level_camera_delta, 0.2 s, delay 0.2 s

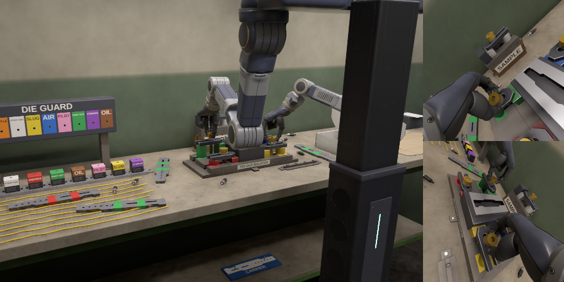R 251 412 1521, 0 100 0, -94 0 33, 23, tips 14 28 124, 24 66 126, 6 66 125, -10 41 58, -21 40 52. L 3 393 1506, 0 100 -1, 33 0 -94, 22, tips 17 -29 124, 24 -65 125, 6 -66 125, -9 -40 59, -21 -40 54. Base. Camera 518, 0 27 96, 100 -1 0

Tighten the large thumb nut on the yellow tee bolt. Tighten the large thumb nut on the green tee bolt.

R498500498499591499485t504522493i498487496m499491496r499502498l500501499 L497500501501593499485t500481494i499509497m500511496r499499498l500499498
